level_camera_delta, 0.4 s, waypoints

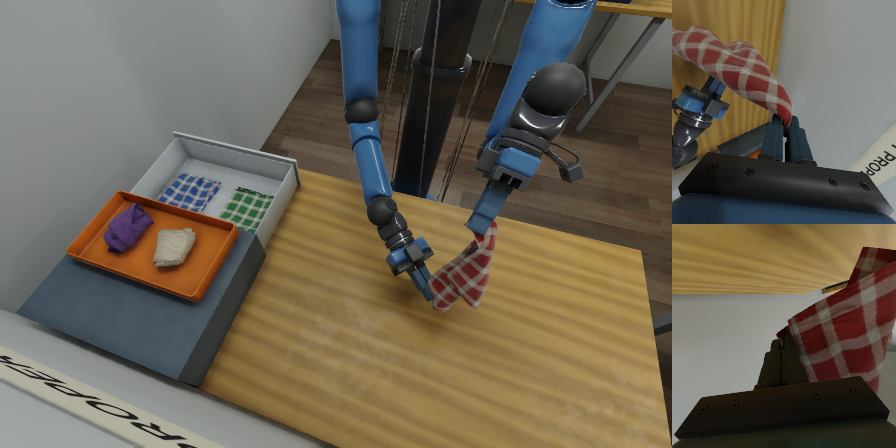R 188 725 268, 45 25 -86, 88 0 47, 6. L 215 467 291, -42 67 -61, -23 -73 -64, 10. Base. Camera 885, -3 84 54, 100 4 0

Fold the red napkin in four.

R500500500500500500499 L500500500500500500498 B500500500
